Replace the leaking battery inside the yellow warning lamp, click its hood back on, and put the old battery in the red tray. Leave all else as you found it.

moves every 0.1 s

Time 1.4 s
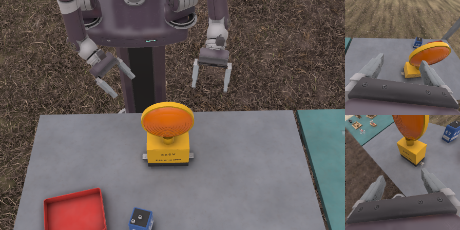C554 R456766477569561460445508417094e415662511 L531738452486553416402502518094e523646526

R500499501 L500499501
R500497501 L500497501
R499491501e500492500 L499491501e500492500
R499483501e500484499 L499483501e500484499
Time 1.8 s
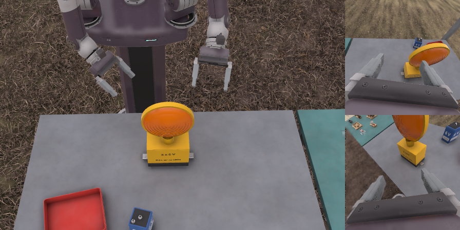C554 R456763477569561460445508417094e415661512 L531735452486553416402502518094e523644526

R500477501e500478500 L499476501e500478501
R500474501e500475503 L500473501e498476503
R499473501e500474503 L500473501e498476503
R499475501e500476501 L500475501e499476501
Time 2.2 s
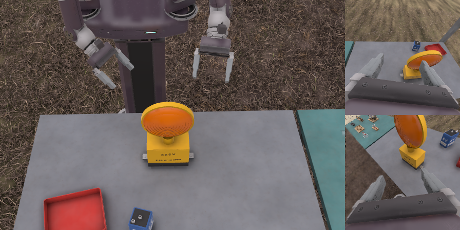C554 R456752477569561460445508417094e415650512 L531724452486553416402502518094e522634527

R500477501e500478500 L499477501e500477499
R500477500e500478499 L499477500e500477499
R500478500e500478499 L500478500e501478499
R499480501e500480498 L500479501e501479498
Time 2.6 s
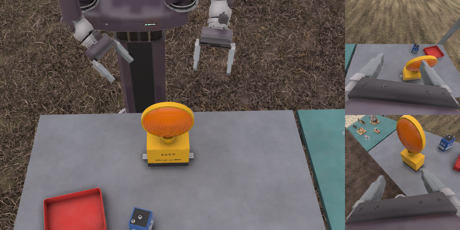C554 R456743477569561460445508417094e415641512 L531715452486553416402502518094e522625527

R499485501e500485495 L499485501e503482495
R500492501e500492496 L499492501e503490496
hold
hold
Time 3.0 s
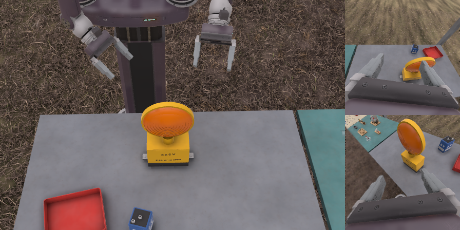C554 R456740477569561460445508417094e415637511 L531712452486553416402502518094e523620526

hold
hold
R499499501
B506500500
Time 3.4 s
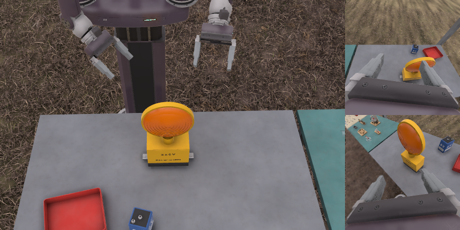C554 R456740477569561460445508417094e415637511 L531712452486553416402502518094e523620526

B518499500
B531498501
B542497501
B551496501
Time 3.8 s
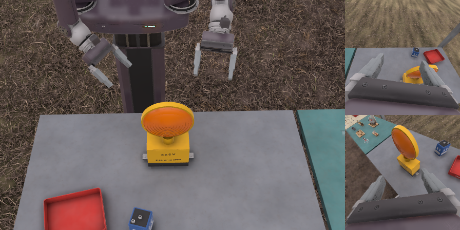C554 R456740464569561460445508417094e415637499 L531712438486552416402502517094e523620514

B557495501
B559495502
B557496502
B551497501
